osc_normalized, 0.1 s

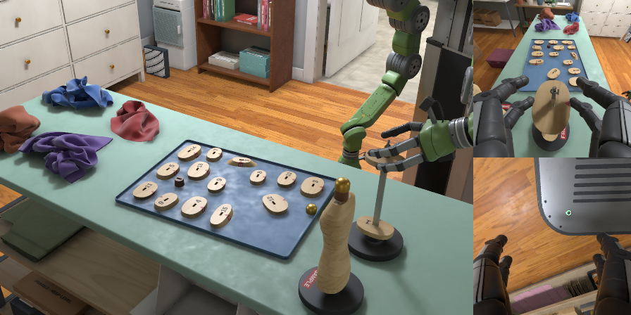R 179 -181 437, 0 0 -100, 0 100 0, 126, tips 18 -74 147, 18 74 147, -18 74 147, -18 -74 147. L 624 384 1034, 43 -76 -49, -87 -50 0, 69, tips 18 43 147, 18 -42 147, -18 -35 147, -18 35 147. Base. Camera 1388 1085 1627, -42 -74 -52, -86 50 -1

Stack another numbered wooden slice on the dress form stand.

[0.000, 0.000, 0.000, 0.000, 0.000, 0.000, -1.00, 0.000, 0.000, 0.000, 0.000, 0.000, 0.000, 0.000, 0.000, 0.000, 0.000, 0.000, 0.000, 0.001, -0.002, -0.138, 0.000, 0.000, 0.000, -0.09, 0.000, 0.000, 0.000, 0.000, 0.000, 0.000, 0.000, 0.000, 0.000, 0.000, 0.000, 0.000, 0.000, 0.000, 0.000]
